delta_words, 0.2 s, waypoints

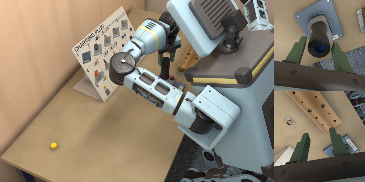R 293 864 1287, 1 100 0, 61 0 -79, 40. L 135 907 1088, -1 100 0, 89 0 46, 51. Base. Camera 1091, 0 71 70, 100 0 0

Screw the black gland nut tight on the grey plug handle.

R right 0 L right 0 tipaway 0 open 4 B500500500
